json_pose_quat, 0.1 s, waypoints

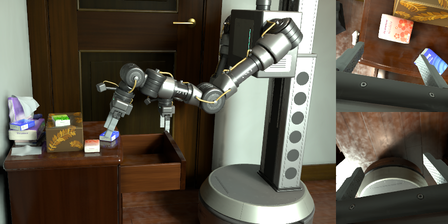R 455 -98 520, 0 0 -100, 0 -100 0, 110. L 743 337 669, 41 -1 -91, -3 -100 0, 98. Camera 801 1627 1092, -20 -94 -27, -98 20 3
{"right": {"position": [0.455, -0.098, 0.520], "rotation": [0.000, -1.000, 0.000, 0.000], "gripper": 0.110}, "left": {"position": [0.743, 0.337, 0.669], "rotation": [0.002, 0.978, -0.014, 0.208], "gripper": 0.098}}

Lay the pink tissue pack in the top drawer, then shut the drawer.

{"left": {"position": [0.773, 0.331, 0.639]}}
